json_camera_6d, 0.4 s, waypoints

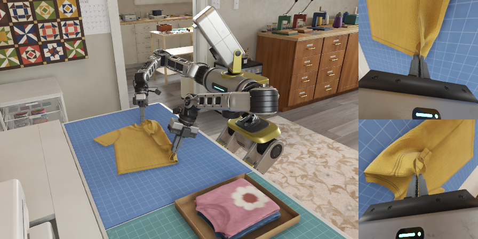R -181 1 1377, 4 100 -7, -1 -7 -100, 4. L -18 119 1121, -35 89 29, 90 22 38, 3. Base. Camera 1395, -3 -91 -42
{"right": {"position": [-0.181, 0.001, 1.377], "rotation": [0.999, -0.045, -0.005, -0.008, -0.068, -0.998], "gripper": 0.004}, "left": {"position": [-0.018, 0.119, 1.121], "rotation": [-0.276, -0.392, 0.878, 0.897, 0.224, 0.382], "gripper": 0.003}, "base": [0.000, 0.000, 0.000]}

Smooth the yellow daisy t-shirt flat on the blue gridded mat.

{"right": {"position": [-0.175, -0.011, 1.371], "rotation": [0.999, -0.013, -0.050, -0.050, 0.002, -0.999], "gripper": 0.005}, "left": {"position": [-0.013, 0.113, 1.118], "rotation": [-0.278, -0.390, 0.878, 0.900, 0.214, 0.380], "gripper": 0.000}, "base": [0.000, 0.000, 0.000]}
